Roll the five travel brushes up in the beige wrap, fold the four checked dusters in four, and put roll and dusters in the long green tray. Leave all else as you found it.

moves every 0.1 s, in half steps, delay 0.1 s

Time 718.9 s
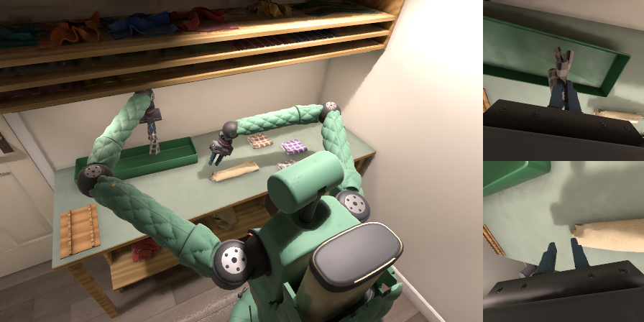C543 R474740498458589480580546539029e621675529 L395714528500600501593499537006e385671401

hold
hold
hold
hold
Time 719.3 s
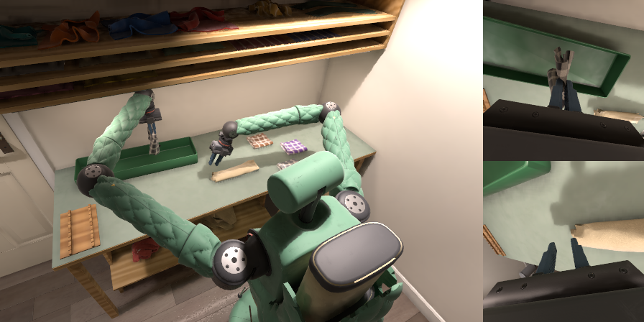C543 R474740498458589480580546539029e621675529 L395714528500600501593499537006e385671401

hold
hold
L506514500497500503500
L508534499496500507500e509510521
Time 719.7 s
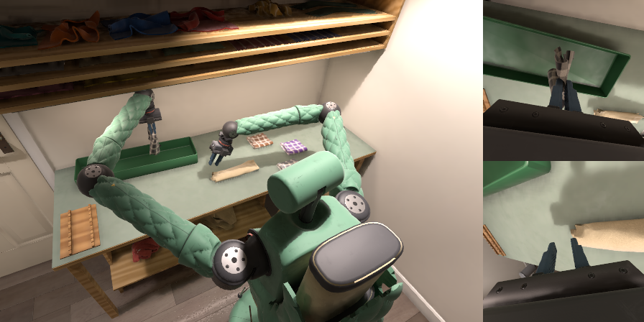C543 R474740498458589480580546539029e621675529 L395714528500600500593500537006e385671401

L511546499496500507500
L510544498498500506500
L508546499498500506500
L506540500499500507500
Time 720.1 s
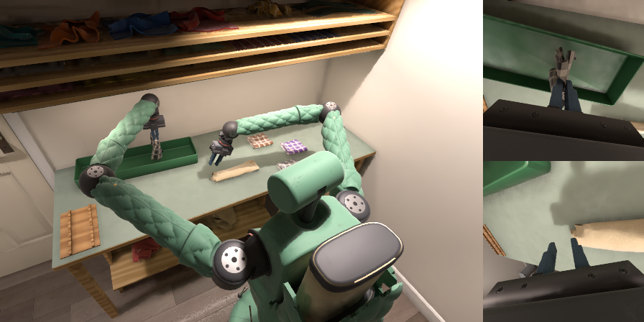C543 R474740498458589480580547539029e621675529 L396724528496600498593505536006e385674402

L506536500498500506500
L506532500499500504500
L507524501498500506500e510510525
L511520502496500507500
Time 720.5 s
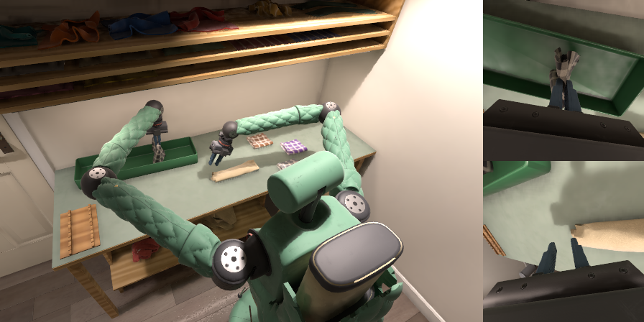C543 R474740498458589480580546539029e621675529 L397733528492600497593509536006e385677403

L525516508497500510500
L532512512497500513500
L538510514495500515500
L536512513494500513500
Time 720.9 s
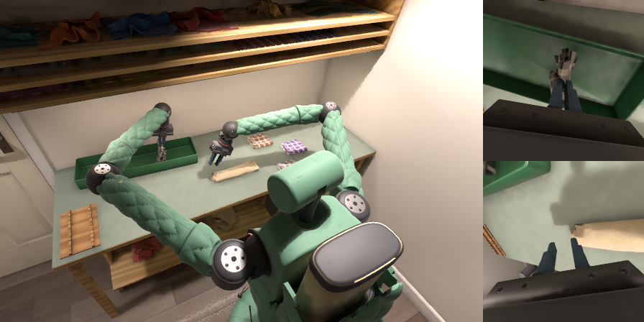C543 R474740498458589480580546539029e621675529 L401737530484599494592517536006e387676408

L536514513495500512500e529502549
L536516513495500512500e531504550
L536516513495500512500e531506547
L535516511495500512500
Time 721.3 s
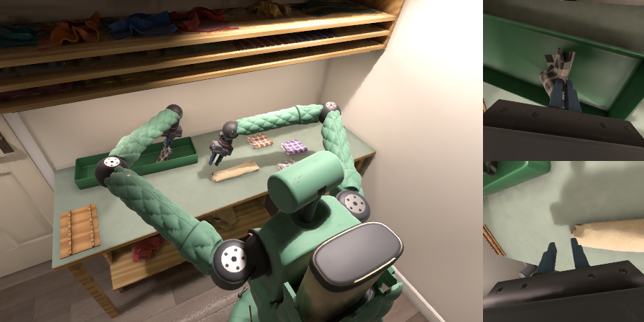C543 R474740498458589480580546539029e621675529 L410742533474596490589528535006e392675415

L535518511498500509500
L533520510499500504500
L532522512499500502500
L532524512
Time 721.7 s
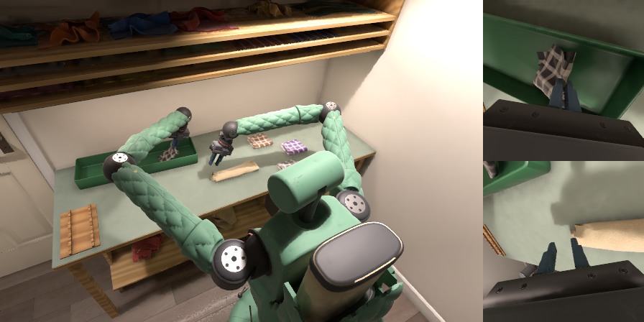C543 R474740498458589480580547539029e621675529 L417747536469594488588534534006e396676421

L529524509
L529522509
L525520508503500497500e515520523
L523520507505500491500e510522519
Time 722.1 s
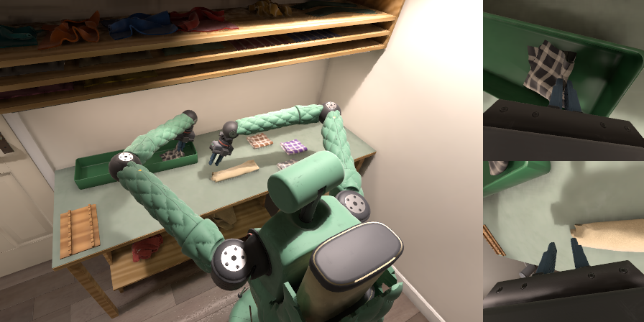C543 R474740498458589480580547539029e621675529 L424753538469594488588533534006e399679426

L523520507505500488500
L520520507505500488500
L518516507505500488500
L515512505505500488500
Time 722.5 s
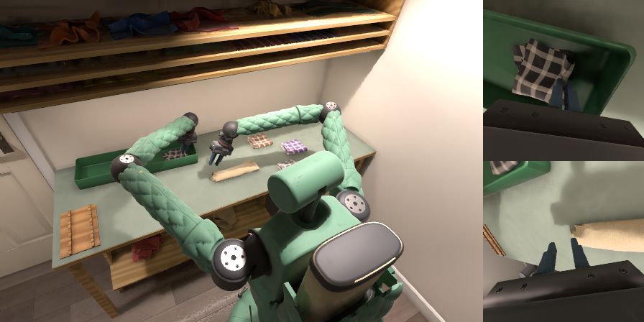C543 R474740498458588480580547539029e621675529 L428758540477597491590525536006e399682427

L510506501
hold
hold
hold
hold
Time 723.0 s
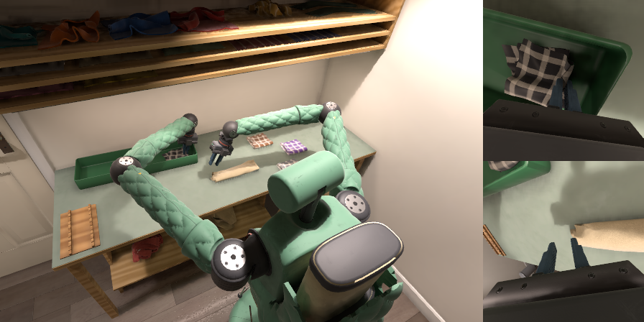C543 R474740498458588480580547539029e621675529 L430759541481598492591521536006e398685426

hold
L500498497
L498498496
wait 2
L501498498500500500495
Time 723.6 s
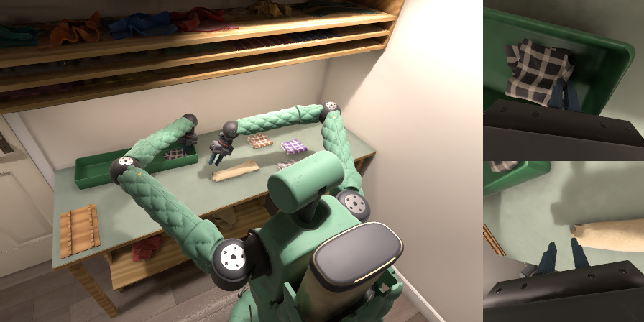C543 R474740498458588480580547539029e621675529 L429759541481598492591521536006e398685426

hold
hold
hold
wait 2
L510500501504500493500
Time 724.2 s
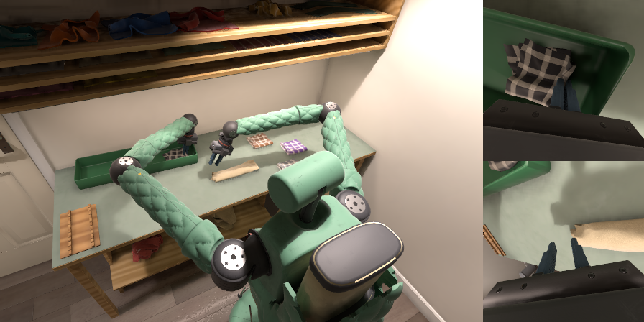C543 R474740498458588480580547539029e621675529 L429759541481598492591521536004e398685426

L519500506506500487514
L515502505505500488504
L511502502504500493500
L506498500502500494492
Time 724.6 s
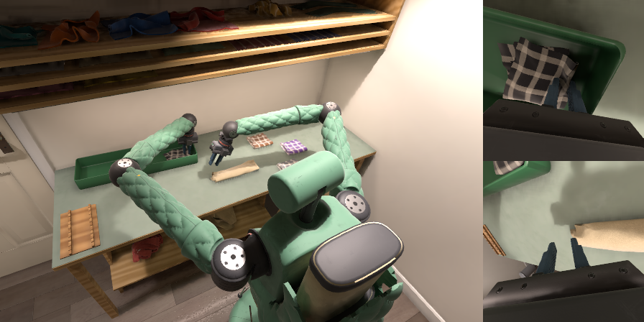C543 R474740498458589480580547539029e621675529 L432760542487599495592514536018e397687425

L501494498501500496509
L500494497
L500494497501500498508
L500492497
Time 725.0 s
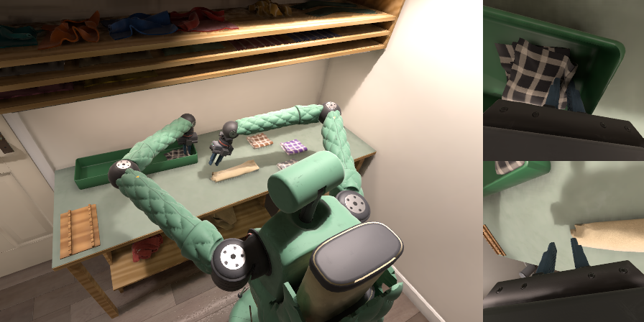C543 R474740498458589480580547539029e621675529 L432760542490599496592511536014e397688425

L500490497501500498500
L501482498
L501474498501500496504
L503466500502500494500e506494508
